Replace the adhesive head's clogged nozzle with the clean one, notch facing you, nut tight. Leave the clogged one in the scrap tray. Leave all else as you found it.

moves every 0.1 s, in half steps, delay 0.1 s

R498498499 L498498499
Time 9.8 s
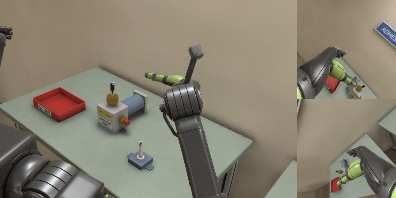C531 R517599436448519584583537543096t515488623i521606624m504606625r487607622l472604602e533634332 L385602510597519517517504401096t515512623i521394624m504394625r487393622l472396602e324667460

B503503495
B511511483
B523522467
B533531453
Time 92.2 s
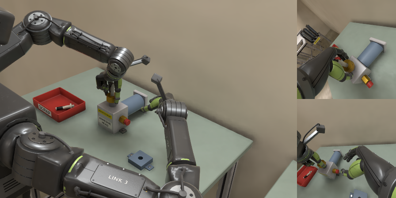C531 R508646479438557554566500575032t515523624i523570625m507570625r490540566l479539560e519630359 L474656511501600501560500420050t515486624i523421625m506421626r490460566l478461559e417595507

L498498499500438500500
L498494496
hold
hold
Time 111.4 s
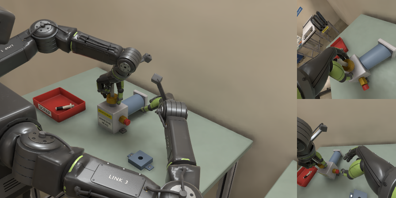C531 R508647479438557554566500575032t515523624i523570625m507570625r490540566l479539560e519630359 L474657511500600501574500432051t515486624i524421626m506420625r490460566l479461559e419599507

hold
Lt500495501i500505500m500505500
L497500500500504500500t500488501i500512500m500512500
Lt500488500i500513500m500512500
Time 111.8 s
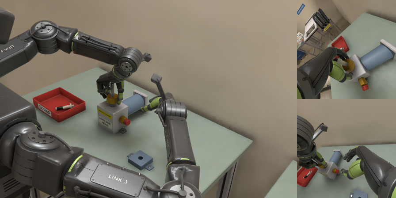C531 R508646479438557554566500575032t515523624i523570625m507570625r490540566l479539560e519630359 L473657511500600501575500434048t515485624i524422626m506422625r490460566l479461559e420600506

L497498500498506499500t500499500i500501500m500501500
L498498499498514499500t501484496i499507498m500505497r500499498l500500499e499508507
L498498499500526500500t502468489i498515495m500513494r500500497l500500497
L497498500500556500500t504459483i497522493m500520492r500500497e474466512
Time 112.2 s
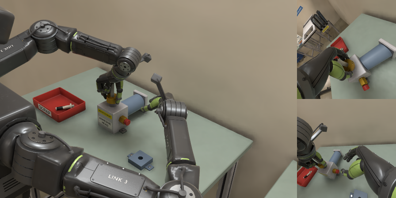C531 R508647479438557554566500575032t515523624i523570625m507570625r490540566l479539560e519630359 L473657511500600500571500430039t516480625i524426626m506426625r490460566l479461559e419600507

L496498505500588500500i497522493r500500497l501499497e454444522
L495498503500602500500t504459483i498525493m500522492r500500497
L496498505500604500500i498524493r500500497l501499498
L496498505499604502500r500500497l500500498
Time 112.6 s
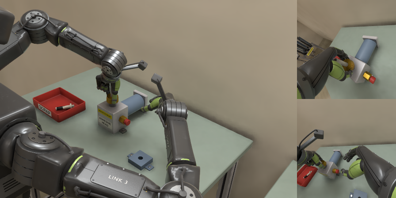C531 R508646478438557554566500575032t515523624i523570625m507570625r490540566l479539560e519630359 L473658511500600500521500402036t516478624i524427625m506427625r490460562l479460555e410592513

L499498504499604502500
L499498504500604500500r500499497l500500498
L497498503498604499500e417520548
L497498503498600499500
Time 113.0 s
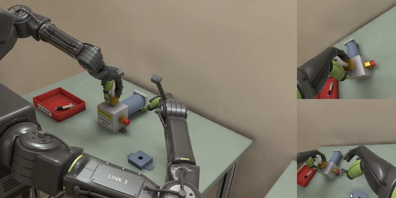C531 R508647479438557554566500575032t515523624i523570625m507570625r490540566l479539560e519630359 L473658512500600500445500416036t515479624i524428625m507428625r490460559l479460553e393593524

L499498504500596500500t504457482i497522493r500499499l500499499
L499498504500584500500
L499498504498568499500
L499498504497554500500t504457482r499499499l500499499
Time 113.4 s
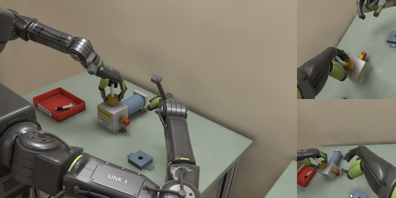C531 R508647479438557554566500575032t515523624i523570625m507570625r490540566l479539560e519630359 L473658512500600501404500473036t516479624i525428625m507428625r490458557l478459552e379599531

L499498504497544500500
L497498503498538499500e499518504
L497498503498534499500
L497498503499530502500
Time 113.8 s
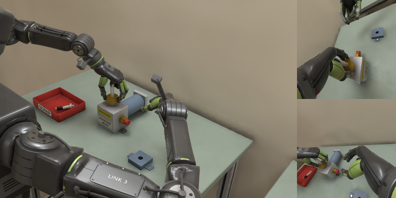C531 R508647479438557554566500575032t515523624i523570625m507570625r490540566l479539560e519630358 L473658512500600500400500509036t516479624i525428625m507428625r490458556l478458551e377605533

L499498502499528502500
L499498502499526502500
L499496502499526502500
L499498502499528502500
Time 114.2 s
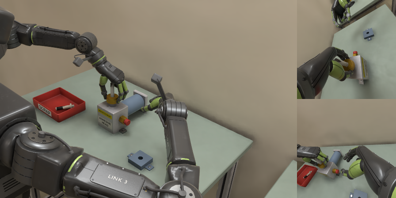C531 R508647479438557554566500575032t515523624i523570625m507570625r490540566l479539560e519630359 L473658512500600500405500531036t517479624i525428625m507428625r490458556l478458551e378609533

L499498502497528500500
L499496502497528500500
L497496500499526502500
L497498500499526502500
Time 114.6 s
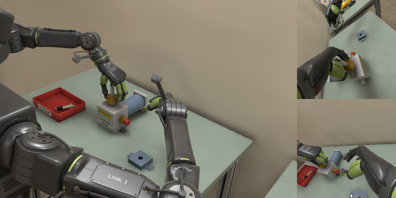C531 R508647479438557554566500575032t515523624i523570625m507570625r490540566l479539560e519630359 L473658512500600500413500550036t518479624i525428625m507428625r490458556l478458551e380613533

L497498500499528502500e521504494
L497496500500522500500
L497496500500514500500t499458482r500499500
L496498499500512500500
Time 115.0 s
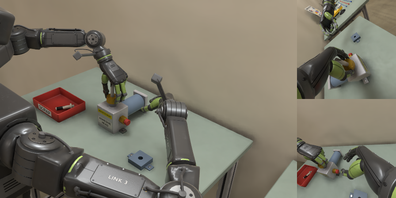C531 R508647479438557554566500575032t515523624i523570625m507570625r490540566l479539560e519630358 L474658512500600500424500565036t521479624i524427625m507429625r490458556l478458551e384614533

L497498500500500500500
Lt497458482
hold
hold
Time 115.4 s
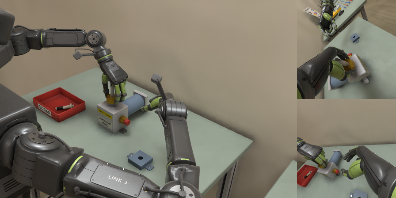C531 R508646479438557554566500575032t515523624i523570625m507570625r490540566l479539560e519630359 L474658512500600500425500566036t520479624i524427625m507429625r490457556l478458551e384614532

hold
Lt498460484i497522494m499518493
L497496500t497479495i499511498m500509497
L497492500t500501500i500499500m501500500
L497472500t500502500i500498500m500498500
L497448500t500504500i500496500m500496500
L496424499t498511500i500490500m500489500r500502502l500501502
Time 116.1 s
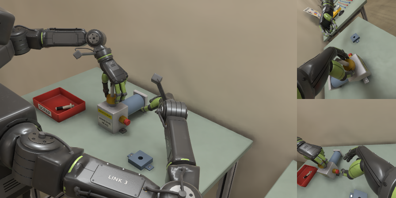C531 R508647479438557554566500575032t515523624i523570625m507570625r490540566l479539560e519630359 L474656513500600500425500566041t520481625i524425626m507427625r490457556l478458551e384614532

L493412499499498502500t497512500i500490500m500489500r500503504l500501503e503454490
L478412508493480502500t497508500r500502506l501502506
L459422518485460506500t497502500i499498500l501501503
L438446532475442508500l500500502
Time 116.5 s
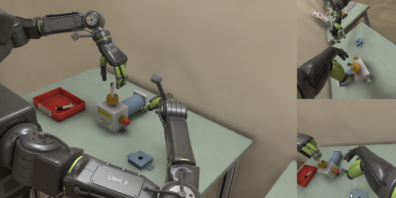C531 R508647479438557554566500575032t515523624i523570625m507570625r490540566l479539560e519631358 L472638513500600498421501562062t517492625i524415626m507416625r490460560l478459554e383605531

L425468537471430510500r500500502l500500502
L419480539467424509500r500500502e386494510
L418482536465424505500r500500502e381496500
L418486533464426499500r500500502l500500501e374510492
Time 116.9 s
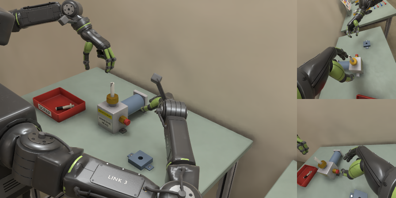C531 R508647479438557554566500575032t515523624i523570625m507570625r490540566l479539560e519630359 L457630519500597476401504516062t516492625i524414626m507415625r490460564l478460557e362602533

L418492533461428494500r500500502e373524484
L419496532459430487500
L421500530460430483500l501501501
L422500529461432481500
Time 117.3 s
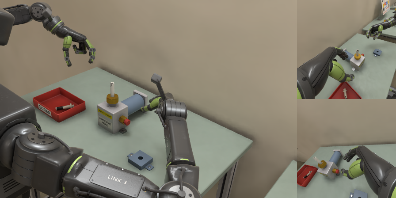C531 R508647479438557554566500575032t515523624i523570625m507570625r490540566l479539560e519631359 L440628525525586455408506461062t516492625i524414626m507415625r490460566l478460558e334607529

L428502524464438481500
L445500517471452484500
L465500510480470489500
L483500504491486495500
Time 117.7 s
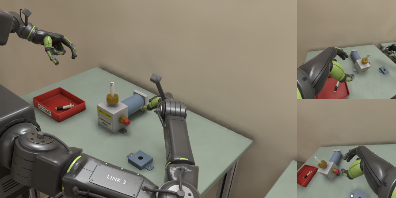C531 R507646479438557554566500575032t515523624i523570625m507570625r490540566l479539560e519631359 L426628530558567454436503423062t516492625i524414626m507415625r490460566l479461559e312617518

L496500499497496500500
hold
hold
hold
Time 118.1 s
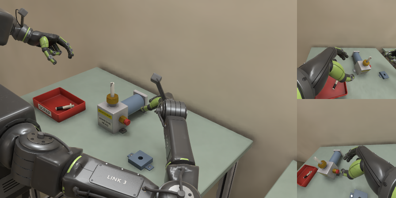C531 R508647479438557554566500575032t515523624i523570625m507570625r490540566l479539560e519631359 L425628531562564455441500419062t516492625i524414626m507415625r490460566l479461559e310619516

hold
hold
L501498498
hold
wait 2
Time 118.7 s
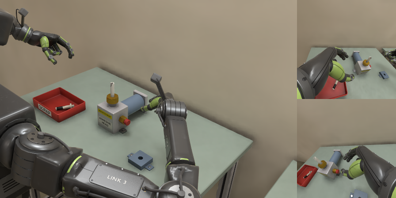C531 R508647479438557554566500575032t515523624i523570625m507570625r490540566l479539560e519631359 L425628531562564455441500419062t516492625i524414626m507415625r490460566l479461559e310618516

hold
hold
hold
hold
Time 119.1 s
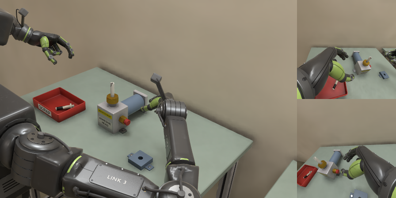C531 R508647479438557554566500575032t515523624i523570625m507570625r490540566l479539560e519631359 L425628531562564455441500419062t516492625i524414626m507415625r490460566l479461559e310618516

hold
hold
hold
hold
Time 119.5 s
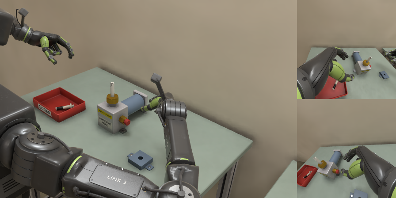C531 R508647479438557554566500575032t515523624i523570625m507570625r490540566l479539560e519631359 L425628531562564455441500419062t516492625i524414626m507415625r490460566l479461559e310618516

done
